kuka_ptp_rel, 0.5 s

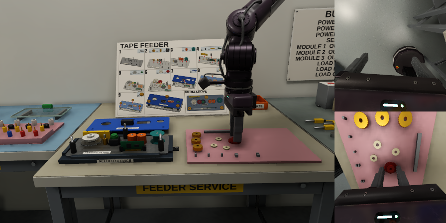R joints 40 72 -95 111 -42 -30 76, 261 -308 30, 0 0 -100, 64 -77 0, 30. L joints 74 58 -94 84 -71 -7 115, 486 355 158, 0 0 -100, 0 -100 0, 110. Torso joints 945. Base. Camera -14 278 307, 63 -71 -31, -76 -65 -4

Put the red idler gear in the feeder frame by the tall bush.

R: PTP_REL {A1 -0.27, A2 -0.66, A3 -0.09, A4 -0.86, A5 0.36, A6 0.11, A7 -0.25}
R: GRIP(0.0)
L: PTP_REL {A1 0.00, A2 0.02, A3 0.01, A4 0.05, A5 -0.01, A6 -0.01, A7 0.02}
